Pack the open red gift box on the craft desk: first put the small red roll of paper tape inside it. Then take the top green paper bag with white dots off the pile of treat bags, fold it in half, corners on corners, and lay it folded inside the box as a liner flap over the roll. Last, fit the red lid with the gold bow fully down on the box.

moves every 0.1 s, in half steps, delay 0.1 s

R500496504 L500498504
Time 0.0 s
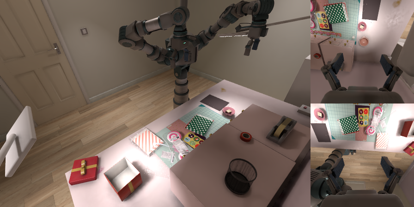C537 R527577438501600500429501430096e460547475 L629581465500600500572500570096e625543544

B500496503
B499487509
B497474518
B496461526
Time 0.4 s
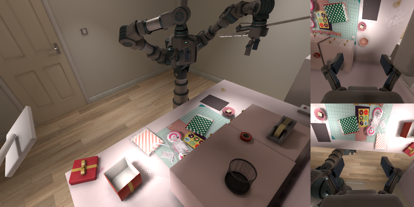C537 R528577437500600500430500429096e460547472 L630581466500600500570500571096e624544543

B496450534
L482498488 B496442539
B495438542
B495437543
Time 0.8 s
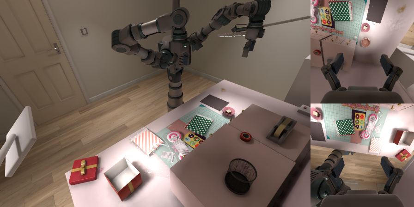C537 R524577421500600500438500422096e453548451 L622581460500600500562500578096e609544536

B496440543
B496444540
B496451535
B497460529
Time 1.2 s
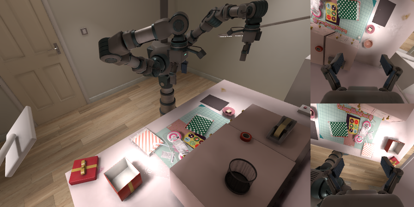C537 R522578400501600501448501415096e449547423 L614581451501600501552499585096e593544528

B498471521
B499484511
hold
hold
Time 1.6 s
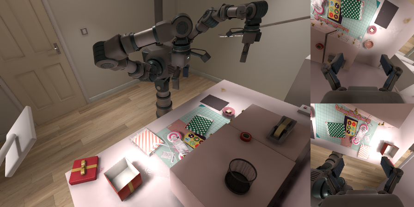C537 R523578392501600501452501412096e449546409 L612581448500600500548499588096e587543525

hold
hold
hold
hold
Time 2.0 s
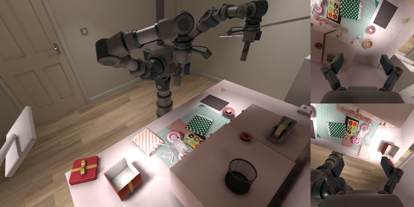C537 R524577396500600500452500412096e449546409 L614580451500600500548500588096e587543525

hold
hold
hold
hold
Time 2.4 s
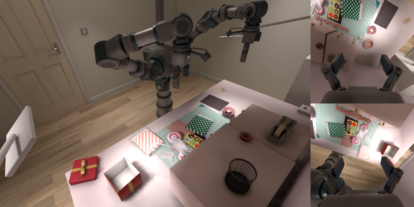C537 R523578393501600501452501412096e448547408 L612581449500600500548500588096e586543523

R509502504 L500498508 B500500500
R519510498500502500497 L499498506
R533524491500506500500
R547534484500508500493
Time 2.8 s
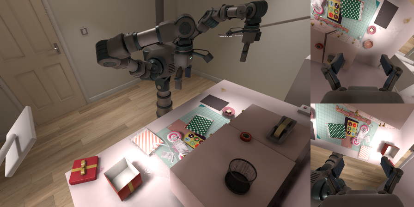C537 R526579393501600501451501413094e450547408 L612581449500600500548500588096e586543524

R564544482500508500500
R575552479498508500496
R579556478499510498500
R579556478499510498497
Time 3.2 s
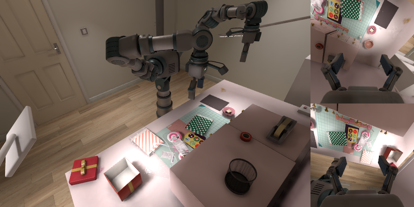C537 R540590388499600500446500416085e461544405 L612581449500600500548500588096e586543523

R579556478499510498500e579508478
R579556478499510498496e579526470
R579556478499510498500e580538466
R579556478499512498496e581538470
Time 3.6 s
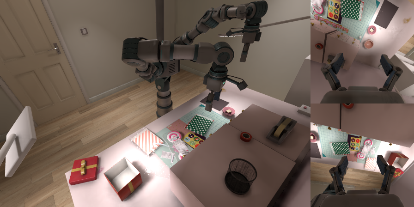C537 R558603382499600500439500420078e478545401 L612581449500600500548500588096e586543523

R579556478499512498500e584540477
R579556478499510498497e585544481
R579556478499510498500e584554483
R577554477499510498497e586550492
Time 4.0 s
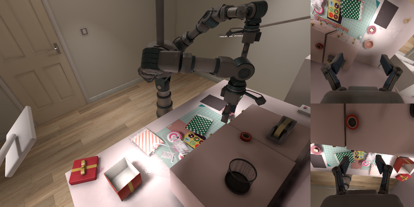C537 R575616377499600500433500426072e496553396 L612581449500600500548500588096e586543523

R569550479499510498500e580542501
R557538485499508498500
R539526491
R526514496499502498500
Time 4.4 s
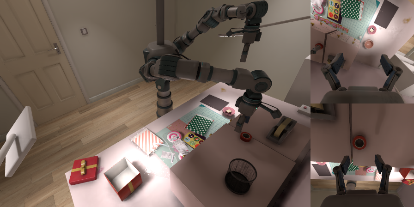C537 R589626372499600501428500430069e512562396 L612581449500600500548500588096e586543524

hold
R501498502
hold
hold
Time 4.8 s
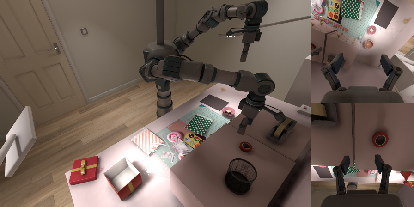C537 R592628371500600500428500431069e516563396 L612581449500600500548500588096e586543524

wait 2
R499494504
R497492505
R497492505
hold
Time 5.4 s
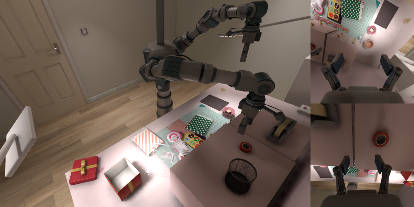C537 R591627371500600500428500431069e515563396 L612581449500600500548500588096e586543523

R499496504
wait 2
R497498495500502500500
R495502485500504500500
R491508467500506500500
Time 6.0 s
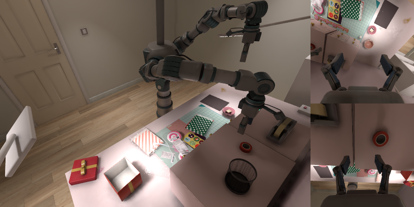C537 R591627371500600500428500431069e515563396 L612581449500600500548500588096e586543523

R489512452498508500500
R488518439498510500500
R488522438498510500500
R490532456
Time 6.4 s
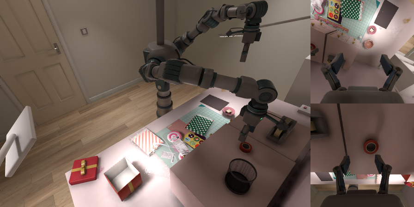C537 R590630361500600500424500435069e517567395 L612581449500600500548500588096e586543523

R494536480500504500500
R497528495
R498516501498500500500
R497506505
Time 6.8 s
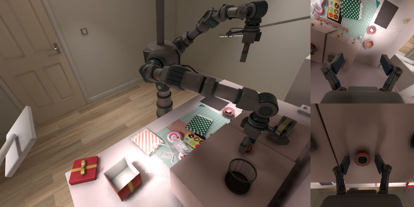C537 R589638354500600501421500438069e519573394 L612581449500600500548500588096e586543524

hold
hold
R499496504
R499496504500500500466
hold
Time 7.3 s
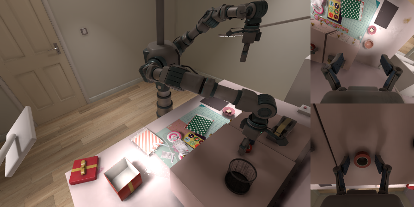C537 R588639354500600500422500438069e519573394 L612581449500600500548500588096e586543524

hold
hold
hold
hold
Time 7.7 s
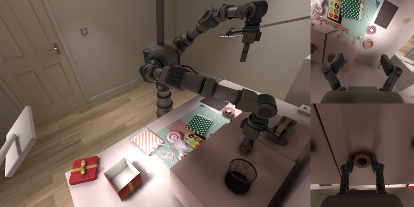C537 R589639354500600500422500438045e519573394 L612581449500600500548500588096e586543524

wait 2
R497486503
R495474503
R484456506500502500500
R465448508500506500500
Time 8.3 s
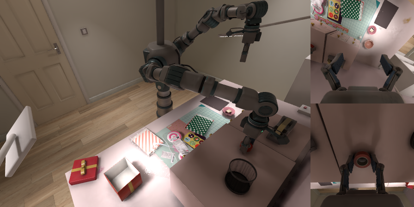C537 R588636354500600500422500438045e519572394 L612581449500600500548500588096e586543524

R432462508500512500500
R405484510500516500500
R392494511500518500500e393490476
R390496513501518502500e394502481
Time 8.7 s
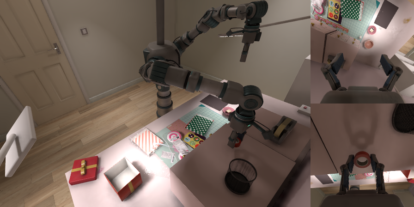C537 R573630355501600499416500445045e504565391 L612581449500600500548500588096e586543524

R392496513501518502500
R394494512501520502500
R392494513500520502500
R392496513500518502500
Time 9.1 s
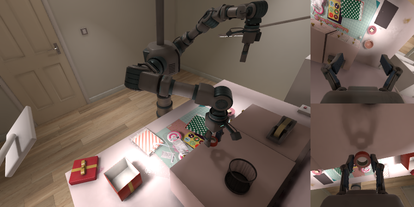C537 R550630357501600499409500458045e479566388 L612581449500600500548500588096e586543523

R392496513501518502500
R390496511501520502500e403590501
R390496511501520502500e413634502
R399500511501518502500e443670505
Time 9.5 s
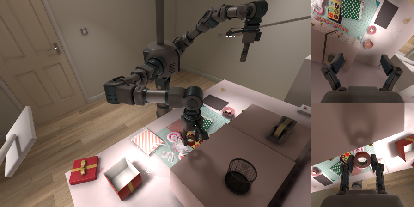C537 R527630359501600499404501471045e454580389 L612581449500600500548500588096e586543524

R416504509499514504500e471642511
R431506506501510504500e475572517
R439506506501510504500e462520522
R433508505499510504500e455506526
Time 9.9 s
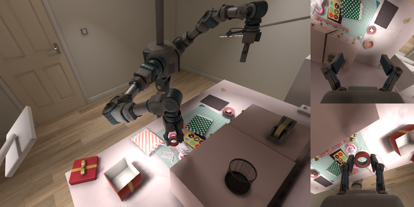C537 R510632360502600500402502480045e445610391 L612581449500600500548500588096e586543523

R415516502499512504500e444514536
R402526497500514502500e440526545
R401538491500514502500e443530548
R404544487500512502500
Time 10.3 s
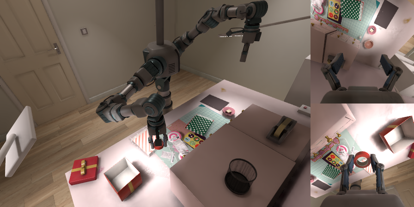C537 R492637360501600499401501489045e433615399 L612581449500600500548500588096e586543524

R407548486500512502500
R409550486500510502500
R409552486500510502500
R411552487500510500500
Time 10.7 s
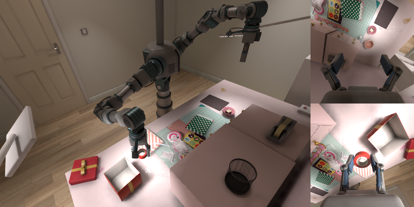C537 R472648356500600500400500497045e423623410 L612581449500600500548500588096e586544523

R411550487500510500500
R413548487500510502500
R423544488500510502500
R438534491498508501500
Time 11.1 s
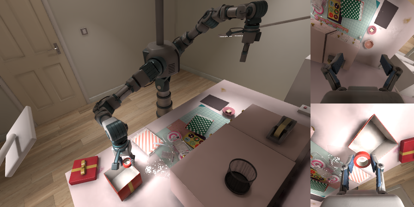C537 R454660353500600500400500505045e418629419 L612581449500600500548500588096e586544523

R460522495
R478510499
R492502500
R498498501500502500500
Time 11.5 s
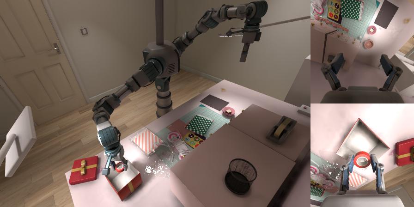C537 R446664351500600500400500507045e416630423 L612581449500600500548500588096e586544523

hold
R499496504500500500500
R500500502
R500508500500498500500
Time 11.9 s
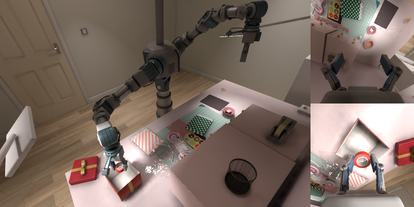C537 R446665351500600500400500508045e416630423 L612581449500600500548500588096e586544523

R500520498500496500500
R499540494500494500500
R498556493500494500500
R499568498
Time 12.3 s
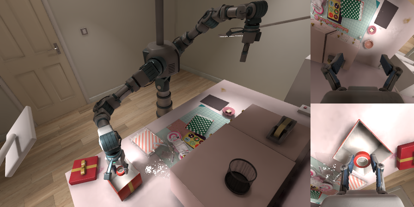C537 R446672350500600500400500505045e416630423 L612581449500600500548500588096e586544523

R500574500
R500572502
R497562503
R497548503
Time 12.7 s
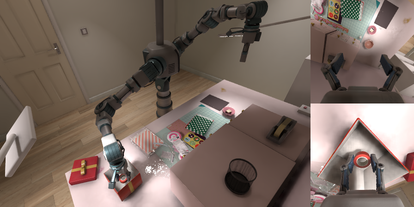C537 R446688349499600501400499504045e417634424 L612581449500600500548500588096e586544523

R499532504
R501522504
R501512502500500500513e509512498
R500504502
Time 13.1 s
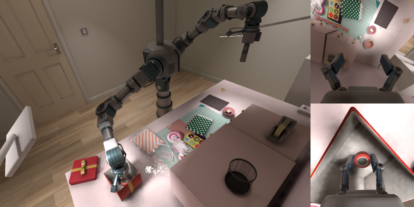C537 R446696349500600500400500504045e418636425 L612581449500600500548500588096e586544523

hold
hold
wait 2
R500494502e501492496 L497494503
R500484502498500500500e492466492 L497484503e512506493
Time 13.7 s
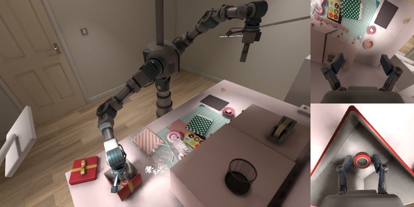C537 R446696349500600500400500504058e418637425 L612581449500600500548500588096e586544523

R500470502e486438488 L497468505e520502493
R501456504e489426485 L498456508e517494490
R501444504e491426486 L499446506e508486483
R500442502e495430488 L499446504e502482482
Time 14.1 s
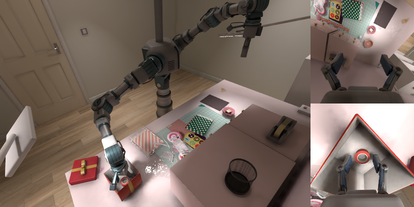C537 R446690349500600500400500504058e416626424 L612573449500600500548500588096e589542523

R500448502e496436489 L499450504e500478484
R500456502500500498500e500444490 L499458504e499476485
R499456504e500448490 L499458504e499474487
R499452504e500446492 L499456504e497472487
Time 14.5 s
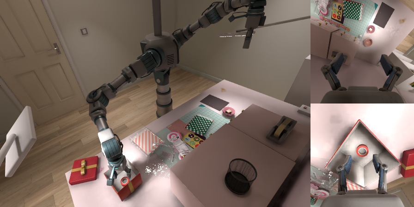C537 R446679349500600500400500504058e414612422 L612563449500600500548500588096e591537522

R499452504e500444490 L499454504e497474485
R497456503e503446488 L499458504e499474487
R497466503e505448489 L499468504e506476493
R500480502e505466489 L499482506e504490493
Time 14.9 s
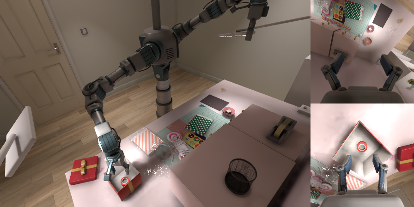C537 R446670349500600500400500504058e413600422 L612554449500600500548500588096e592530521

L499494506e498504489
hold
L497496503
R499494504
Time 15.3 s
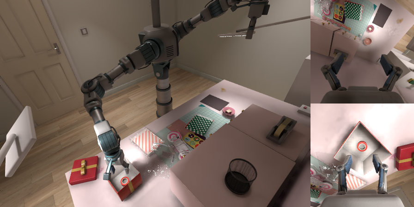C537 R446669349500600500400500504058e413595421 L612553449500600500548500588096e593529521

hold
R506494508500498500500
R516492512500496502500e504508499
R533490524500492502500e505524505
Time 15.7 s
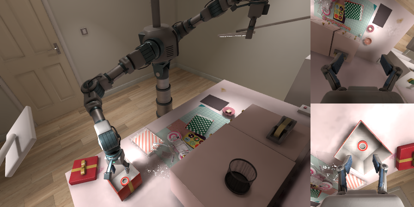C537 R447669350500600500400500503058e413595421 L612553449500600500548500588096e593529521

R553488537500488500503e508538510
R573484548500486498503e513552515
R585482555500482500500e519546505
R590486561502480500500e516524494
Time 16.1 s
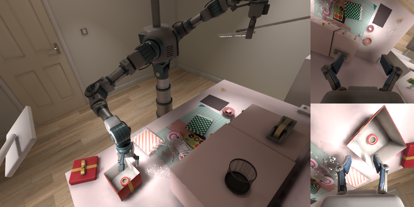C537 R460667358500600500400500494061e414603424 L612553449500600500548500588096e593529521

R592488563502480500503e514506485
R592492563500480498500
R591496565500480498500
R589502567502480499500
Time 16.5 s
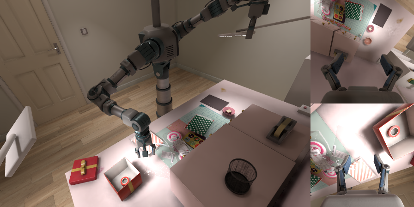C537 R479665371499600499402499479064e417606423 L612553449500600500548500588096e593529521

R589504565502480499505
R589504567502480499500
R588506568502478499503
R588508570502478499500e552492445
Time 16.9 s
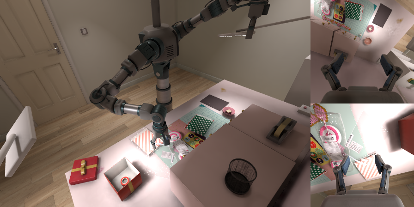C537 R499666384499600499407499464071e423605414 L612553449500600500548500588096e593529521

R586508572502480499503e560496447
R581510575502480499500e566512456
R578512576500480498500e568538473
R576514578501480496500e568570498
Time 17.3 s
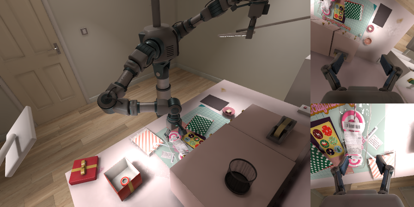C537 R517669399498600499413498450075e436604403 L612553449500600500548500588096e593529521

R576516580503480497505e573586513
R575518584502480499500e579586521
R573518583500480500500e582578526
R572518585500480498500e584564526
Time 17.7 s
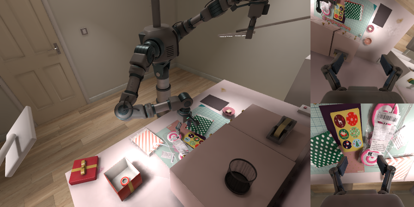C537 R533673416499600500422499438080e452621404 L612553449500600500548500588096e593529521

R570518585502480499504e585546516
R568518584502480499500e589528507
R569520582500480498500e591520507
R564518577500482498500e589510507
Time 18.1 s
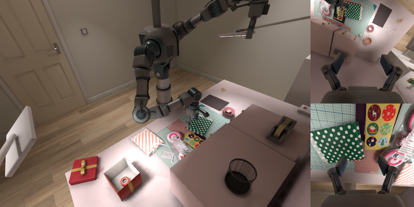C537 R549678434499600500432499427084e472632408 L612553449500600500548500588096e593529521

R555516571500484498500e580506509
R543510553500488498500
R527506535502492500503
R512502519502494500500
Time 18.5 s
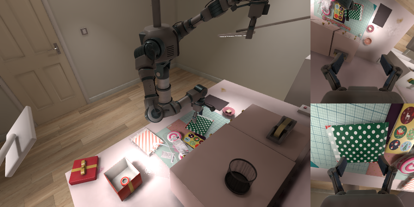C537 R560682447500600499440499420084e488635411 L612553449500600500548500588096e593529521

R504498509
R500496502500500498500
hold
hold
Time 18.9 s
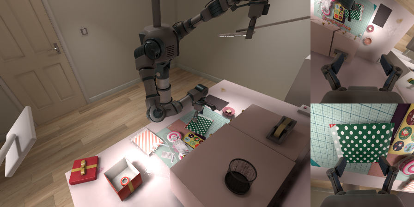C537 R561682448499600500442500419087e491636412 L612553449500600500548500588096e593529521

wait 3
R500498502
hold
hold
R500498502
R502506500
R504518501498500501500
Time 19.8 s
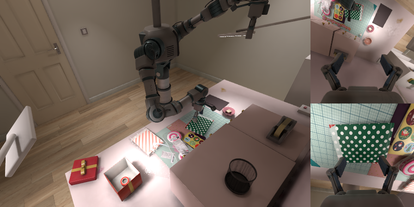C537 R561682448500600500442500419087e490636412 L612553449500600500548500588096e593529521

R504536501
R504546499498500501500
R504544499
R502536500498500500500
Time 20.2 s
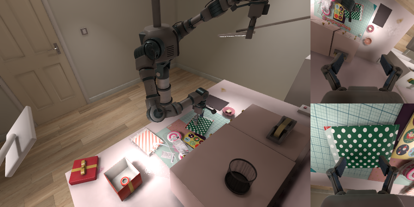C537 R562690448498600499442498419087e491637414 L612553449500600500548500588096e593529521

R500526502
R497518503
R497508503500498500497
hold
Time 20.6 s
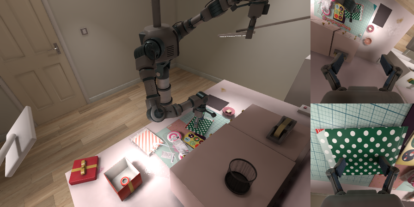C537 R563696448499600498442498419088e491638415 L612553449500600500548500588096e593529521

R498506501500500500500
hold
hold
hold
R498504501500500500508
